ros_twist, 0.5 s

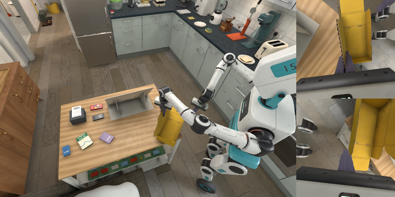R 416 -22 858, 18 26 -95, 98 7 21, 0. L 608 161 965, -6 -1 -100, -100 -7 6, 3. Base. Camera 410 791 1913, 30 -57 -76, -87 -49 2

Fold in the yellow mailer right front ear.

right_twist: {linear: {x: 0.039, y: -0.003, z: -0.134}, angular: {x: -0.01, y: 0.00, z: -0.02}}
right_gripper: {position: 0.000}
left_twist: {linear: {x: 0.000, y: 0.000, z: 0.000}, angular: {x: 0.00, y: 0.00, z: 0.00}}
left_gripper: {position: 0.000}
cmd_vel: {linear: {x: 0.000, y: 0.000}, angular: {z: 0.000}}
